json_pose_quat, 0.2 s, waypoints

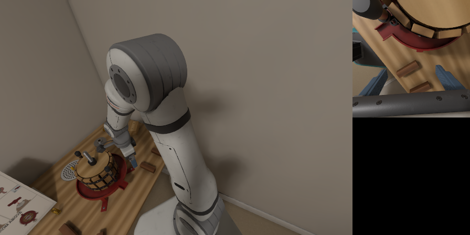R 415 155 166, -1 0 -100, 98 20 -1, 99. Base. Camera -3 112 765, 65 -34 -68, -46 -89 0
{"arm": {"position": [0.415, 0.155, 0.166], "rotation": [0.003, -0.634, -0.773, 0.001], "gripper": 0.099}, "base": [0.000, 0.000, 0.000]}

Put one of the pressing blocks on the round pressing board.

{"arm": {"position": [0.410, 0.122, 0.115], "rotation": [0.000, -0.532, -0.847, 0.001], "gripper": 0.108}}
